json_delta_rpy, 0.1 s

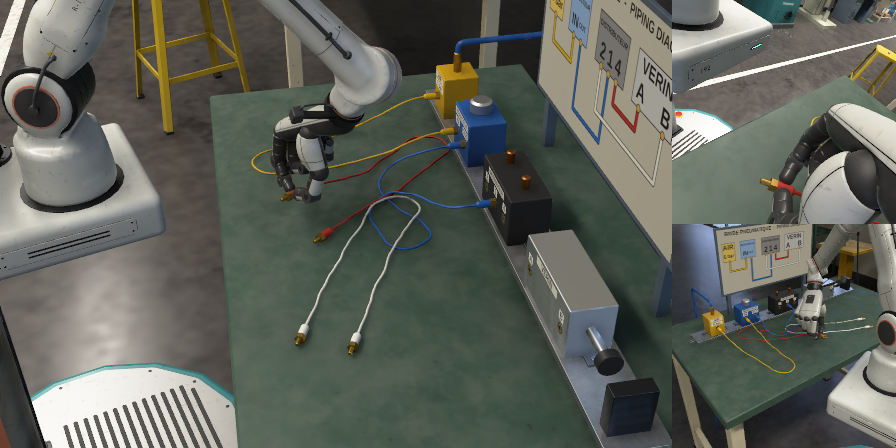R 402 -148 899, -19 -8 -98, -16 99 -5, 0, tips 24 52 154, 26 79 157, 9 64 89, -15 60 80, -31 59 72. Base. Camera -57 -1378 1778, 32 75 -58, 91 -42 -4

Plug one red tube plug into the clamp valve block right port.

{"arm": {"position": {"x": 6.1, "y": -6.0, "z": 18.9}, "rotation": {"roll": -2.2, "pitch": 0.2, "yaw": -6.6}}}
